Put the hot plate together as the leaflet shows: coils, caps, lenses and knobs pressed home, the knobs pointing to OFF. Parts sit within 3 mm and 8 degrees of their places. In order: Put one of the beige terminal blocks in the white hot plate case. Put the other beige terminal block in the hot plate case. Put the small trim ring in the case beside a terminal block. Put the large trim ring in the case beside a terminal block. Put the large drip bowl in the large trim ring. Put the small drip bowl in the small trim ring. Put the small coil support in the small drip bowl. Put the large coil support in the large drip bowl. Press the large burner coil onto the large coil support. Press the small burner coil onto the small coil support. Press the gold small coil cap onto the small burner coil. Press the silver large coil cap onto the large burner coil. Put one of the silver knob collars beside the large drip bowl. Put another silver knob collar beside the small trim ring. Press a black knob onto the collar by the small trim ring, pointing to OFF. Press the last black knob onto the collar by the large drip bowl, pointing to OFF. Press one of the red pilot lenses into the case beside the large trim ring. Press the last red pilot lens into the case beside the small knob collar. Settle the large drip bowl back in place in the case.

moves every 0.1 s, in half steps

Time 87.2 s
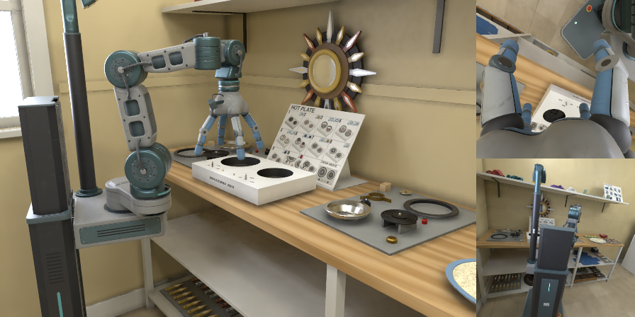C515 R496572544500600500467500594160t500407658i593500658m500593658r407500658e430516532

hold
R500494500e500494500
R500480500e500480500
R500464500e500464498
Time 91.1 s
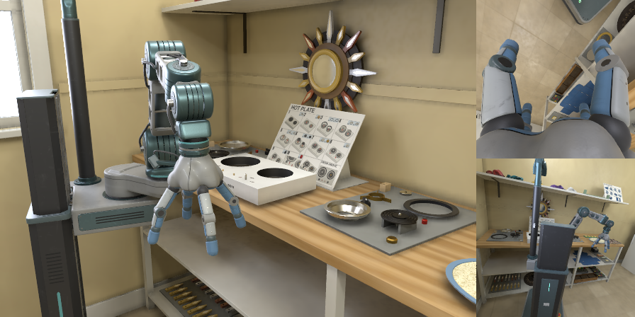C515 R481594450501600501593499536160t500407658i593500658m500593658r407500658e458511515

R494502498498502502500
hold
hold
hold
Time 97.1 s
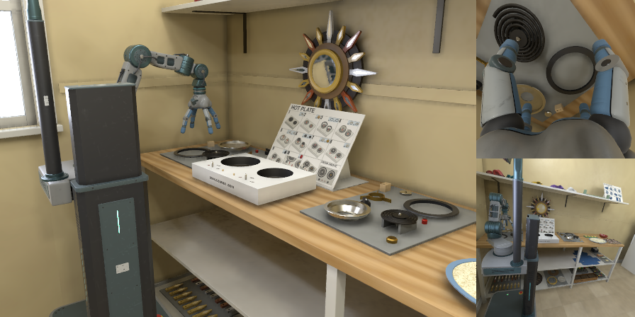C515 R455594744500600500445500584160t500407658i593500658m500593658r407500658e397511705

R502500498 B546501515
B539501512
B531501509
B521500506
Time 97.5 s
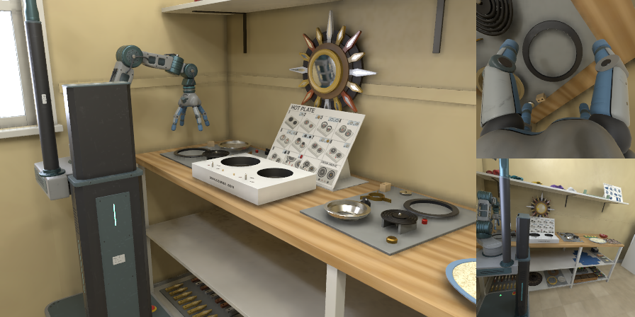C515 R443594761500600500442500581160t500407658i593500658m500593658r407500658e385511721

B511500502
hold
hold
hold
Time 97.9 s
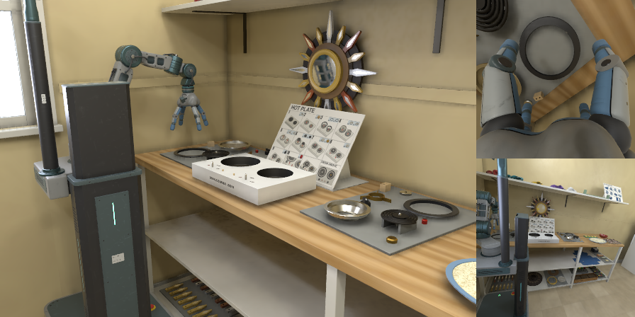C515 R442594762500600500442500581160t500407658i593500658m500593658r407500658e383511724

hold
R504500508500504500500t500504500i496500500m500496500r504500500
R512500516500510500500t500512500i488500500m500488500r512500500
R520500528500512500500t500512500
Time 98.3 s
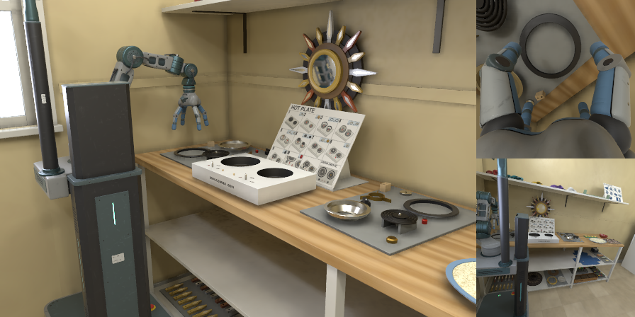C515 R444594764500600500446500584152t500415658i586500658m500586658r414500658e385512725

R529500540500512500500t500511500i489500500m500489500r511500500
R533500544500510500500t500511499i490500499m500490499r510500499
R533502546500510500500t500511500i489500500m500489500r511500500
R531504544502512500500t500511500i489500500m500489500r511500500
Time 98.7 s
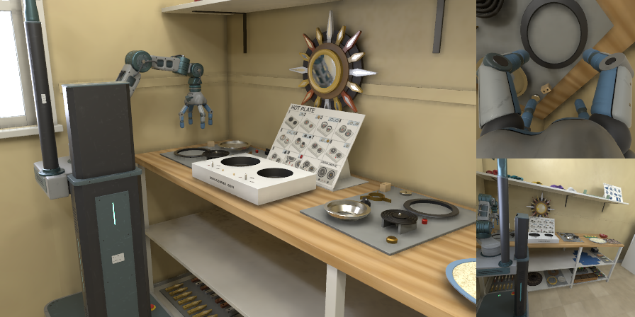C515 R450594773500600499453500588126t500429658i573500658m500573658r427500658e392517730

R531504544502512500500t500512500i488500500m500488500r512500500
R533506544500510498500t500512500i489500500m500489500r511500500
R533508544500510498500t500511500i489500500m500489500r511500500
R531512544502512500500t500512500i489500500m500489500r511500500
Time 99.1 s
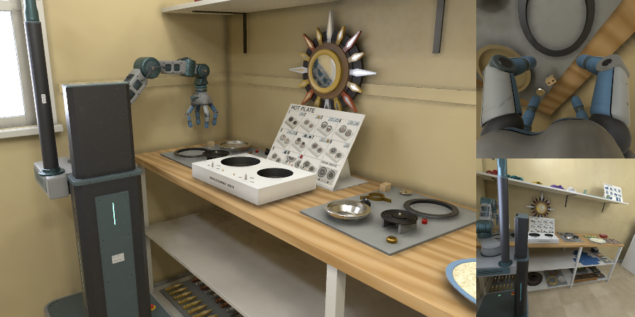C515 R457596783500600499460501592099t500443658i561500658m500561658r439500658e400524737

R531514542502512500500t500512500i489500500m500489500r511500500
R531520540500510500500t500512500i488500500m500488500r512500500
R527526538500510500500t500512500i488500500m500488500r512500500
R522536532502512500500t500512500i488500500m500488500r512500500
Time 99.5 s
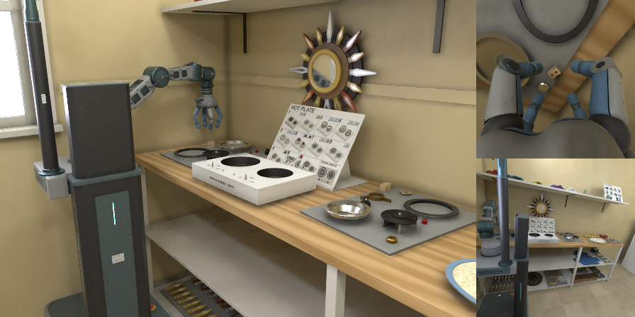C515 R463600791500600499468501595070t500458658i547500658m500547658r453500658e408535742

R518542524502512498500t500513500i487500500m500487500r513500500
R512542516502510498500t500506500i487500500m500487500r513500500
R506538510500510500500t500505500i494500500m500494500r506500500
R502530502500508500500i494500500m500494500r506500500
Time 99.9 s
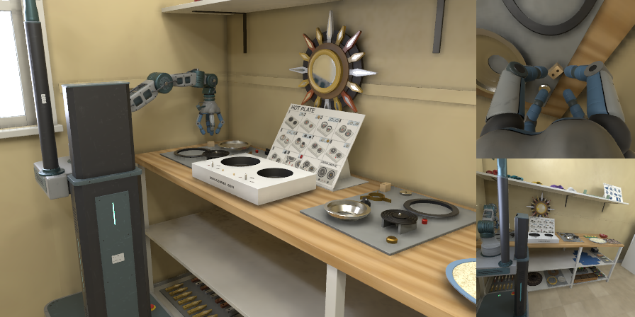C515 R465609794500600499475500597048t500467658i535500658m500535658r465500658e412542745

R502520500502506500500t500506498i493500497m500493497r507500497
R500508500t500501499i498500499m500498499r502500499
R500502500500502500500t500499500i499500500m500499500r501500500
hold
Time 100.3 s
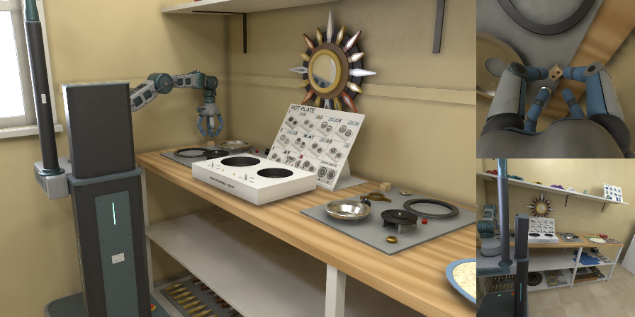C515 R465611794500600500477500597043t500469657i532500657m500532657r468500657e412542745

hold
hold
R500514500
R500530500
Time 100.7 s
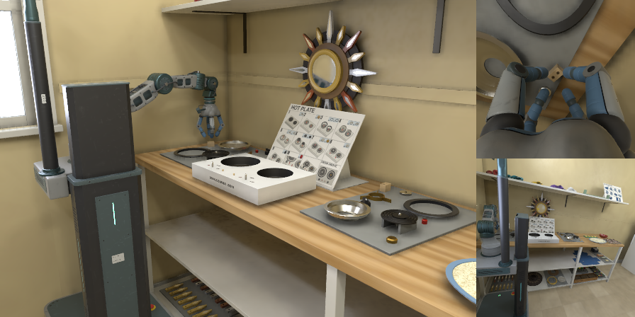C515 R465613794500600500477500597044t500468657i532500657m500532657r468500657e412542745

R500540500
R500542500
R498536500
R498526502
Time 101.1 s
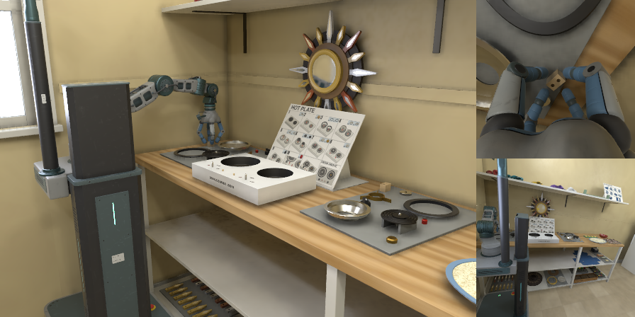C515 R465621794500600500477500597044t500468657i532500657m500532657r468500657e412544746

R500514500
R500506500t500506500i494500500m500494500r506500500
Rt500512500i488500500m500488500r512500500
Rt500512500i488500500m500488500r512500500
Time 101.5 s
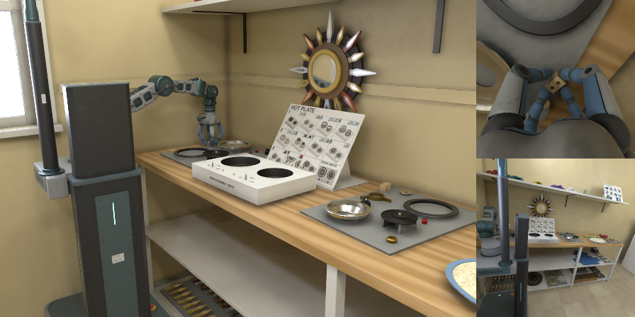C515 R465622794500600500477500597029t500476658i525500658m500525658r475500658e412545746

Rt500511500i488500500m500488500r512500500
Rt500500499i495500497m500497498r505500497
Rt500503496i487500492m500492494r513500492
Rt500509492i479500486m500485489r522500486
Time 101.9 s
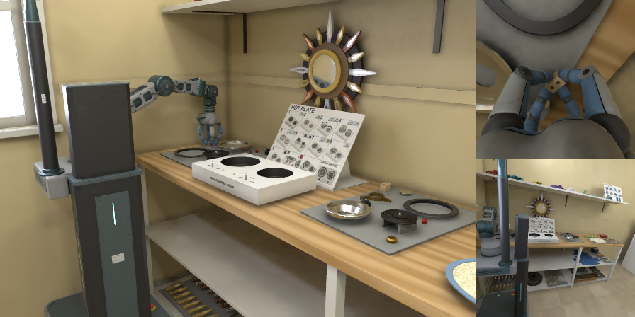C515 R465622794500600500477500597018t500480656i524500658m500518655r476500658e412545746

Ri478500488
Rm500488493
Rt500508496i479500489
hold
hold
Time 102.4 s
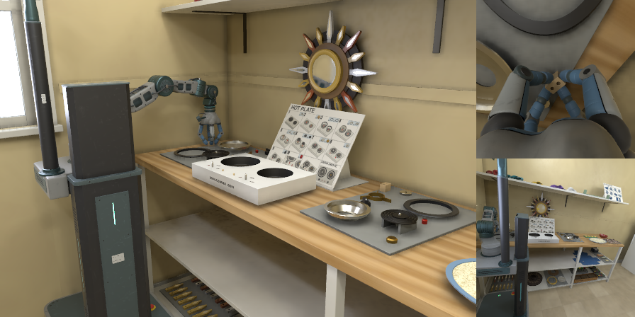C515 R465622794500600500477500597017t500481654i524500657m500517654r477500657e412545746

R500478500
R500450498
R502412492
R506386480500502500500
